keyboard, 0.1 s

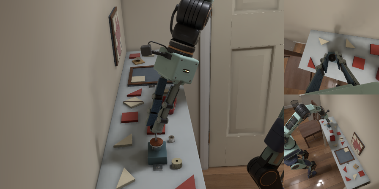R 0 407 665, -38 90 -19, -42 1 91, 27. Base. Camera 518, -4 44 90, 100 8 0

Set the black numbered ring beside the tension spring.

> d9 r1 w2 e1 x2
